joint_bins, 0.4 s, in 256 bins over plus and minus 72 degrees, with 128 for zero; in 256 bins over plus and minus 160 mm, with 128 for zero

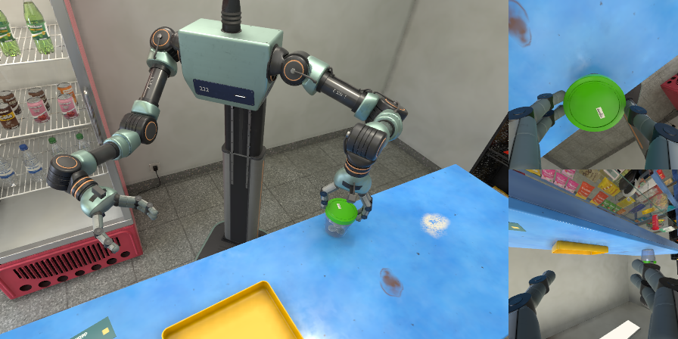R joints 46 -2 59 66 -85 -165, 678 -5 103, 17 92 -35, -99 16 -5, 110, tips 0 -64 146, 12 63 146, -12 63 147. L joints 12 73 108 -102 108 -72, 413 479 95, -4 0 -100, 0 -100 0, 79, tips 0 50 145, 12 -46 147, -12 -46 146. Torso joints 932. Camera 1053 408 718, -73 -22 -64, -32 95 5

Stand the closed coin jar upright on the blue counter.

128 128 127 128 128 128 223 128 128 128 128 128 128 128 128 128 126 127 128 127 127 127 131 128 128 128 128 128 128 128 128 128 128
